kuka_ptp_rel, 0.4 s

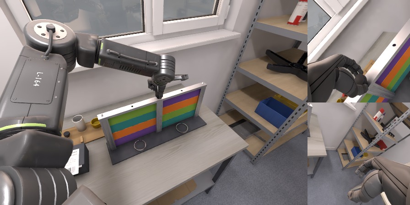R joints 105 76 -85 112 82 -75 32, 503 -334 391, -1 0 -100, 100 10 -1, 40, tips 13 12 105, 20 66 105, 5 65 105, -8 34 55, -18 33 50. L joints 118 50 -130 103 66 -75 104, 562 320 261, 0 0 -100, -68 -74 0, 24, tips 14 -21 104, 20 -58 105, 5 -59 105, -8 -34 55, -18 -33 50. Torso joints 740. Base. Head 34 41. Camera 123 46 668, 62 43 -66, 57 -82 0

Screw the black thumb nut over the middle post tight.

R: PTP_REL {A1 -0.05, A2 -0.10, A3 -0.03, A4 -0.26, A5 0.04, A6 0.06, A7 -0.15}
R: GRIP(40.7)
L: PTP_REL {A1 -4.25, A2 12.27, A3 7.18, A4 -1.54, A5 9.89, A6 22.22, A7 -54.03}
L: GRIP(6.8)
L: SET_thumb({thumb_x 0.0, thumb_y -7.7, thumb_z -2.6})
L: SET_index({index_x -0.6, index_y 4.3, index_z -1.3})
L: SET_middle({middle_x -0.2, middle_y 5.2, middle_z -1.9})
L: SET_ring({ring_x 0.1, ring_y 0.3, ring_z -2.6})
L: SET_little({little_x 0.4, little_y -0.5, little_z -3.0})
